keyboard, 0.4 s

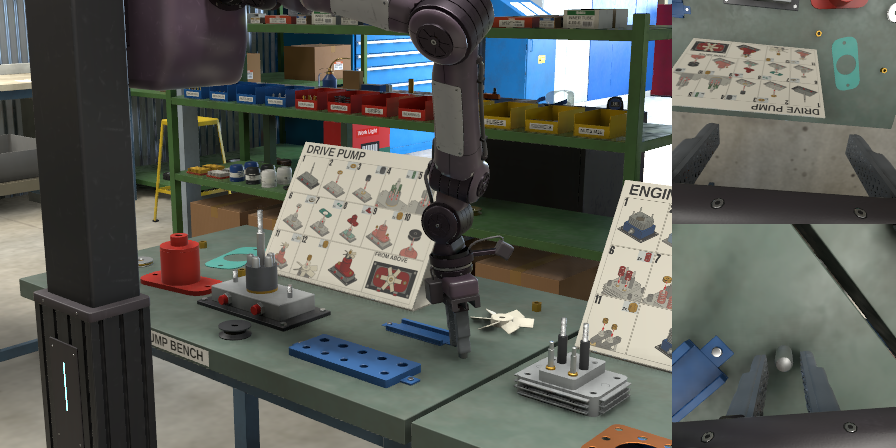R 197 547 1462, 12 99 2, 20 0 -98, 28. L -44 24 1960, 0 100 0, -74 0 68, 110. Base. Camera 574, 0 23 97, 100 1 0

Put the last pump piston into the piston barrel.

R> x18
